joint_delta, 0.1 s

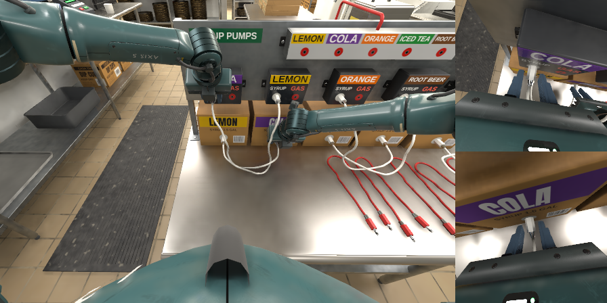R joints 94 32 -122 86 -124 45 -102, 619 -185 54, 57 -1 -82, -1 -100 0, 30. L joints 110 15 -114 82 -101 61 -108, 620 45 227, 57 0 -82, -1 -100 0, 30. Torso joints 350. Base. Head 0 46. Camera 110 0 519, 70 0 -72, 0 -100 0

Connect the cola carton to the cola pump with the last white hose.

R526525502554495527515500 L522512509529511520509500 B500500500 E500500
